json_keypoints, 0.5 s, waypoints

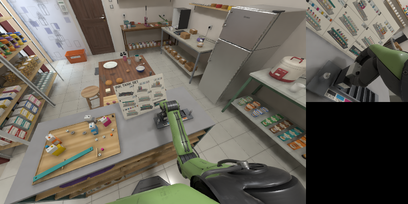R 567 -200 118, 3 -16 -99, 99 11 2, 36, tips 15 22 124, 24 72 125, 6 72 125, -10 43 56. Base. Camera 127 -16 759, 65 -14 -75, -21 -98 0
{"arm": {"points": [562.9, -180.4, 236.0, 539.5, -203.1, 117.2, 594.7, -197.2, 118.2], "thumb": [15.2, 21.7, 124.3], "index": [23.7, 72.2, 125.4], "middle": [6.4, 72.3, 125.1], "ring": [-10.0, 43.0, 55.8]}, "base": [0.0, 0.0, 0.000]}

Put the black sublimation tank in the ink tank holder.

{"arm": {"points": [562.0, -180.0, 232.1, 546.2, -202.1, 113.5, 586.2, -197.9, 114.2], "thumb": [17.0, 43.6, 118.3], "index": [22.5, 61.0, 123.1], "middle": [6.0, 62.2, 122.0], "ring": [-10.0, 42.5, 56.0]}}
